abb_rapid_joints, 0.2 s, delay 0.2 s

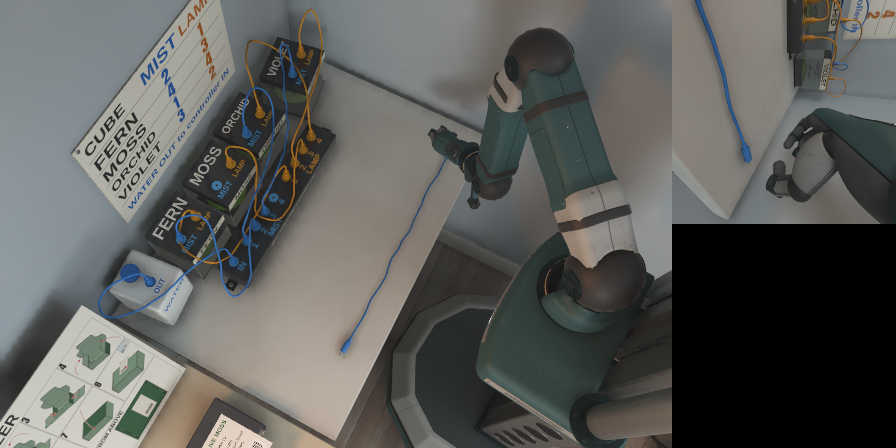R joints 38 64 128 -72 -60, 417 -305 62, 10 -74 -66, 99 11 4, 13, tips 17 27 107, 17 67 107, 6 43 74. Torso joints 725. Base. Camera 253 469 1361, 19 -31 -93, -83 -56 2
MoveAbsJ [37.8,64.3,128.1,-71.9,-60.2], vmax, fine, tool0;
g_MoveTo 12.5;
Set_thumb [17.2,27.5,106.6];
Set_index [17.5,66.5,107.3];
Set_middle [6.2,43.5,74.2];
Set_torso [724.8];
Set_base [0.0,0.0,0.0];

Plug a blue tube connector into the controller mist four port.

MoveAbsJ [38.2,67.9,125.6,-73.3,-60.2], vmax, fine, tool0;
g_MoveTo 12.6;
Set_thumb [17.2,26.9,105.9];
Set_middle [6.2,43.6,74.2];
